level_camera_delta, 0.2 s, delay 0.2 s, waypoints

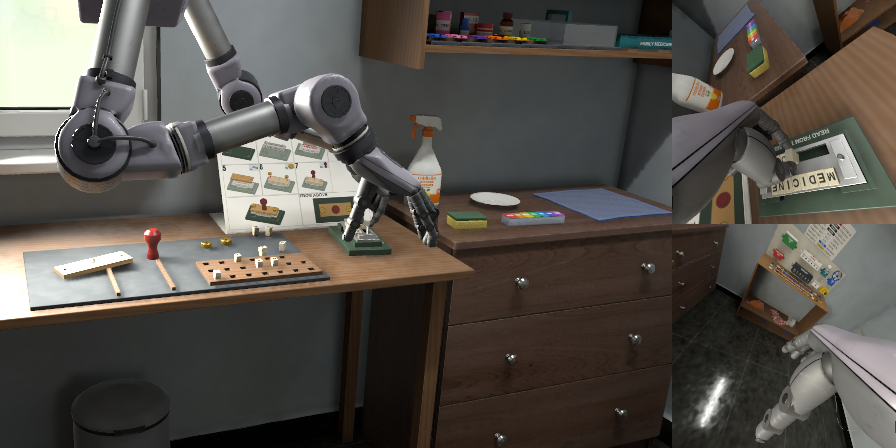R 97 341 1088, 0 100 0, 99 0 15, 96, tips 15 -12 123, 26 105 124, 5 106 125, -16 106 122, -40 102 103. L 109 553 1874, -22 97 -6, -83 -21 -52, 5, tips 15 -32 124, 22 -59 125, 5 -44 63, -12 -42 56, -28 -40 51. Base. Camera 1413, 2 29 96, 100 -6 0

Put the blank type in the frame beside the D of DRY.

R500500500t500500500 L504504502502500495495t502490497i499510496m500500500r500500500l500501501 B500500500
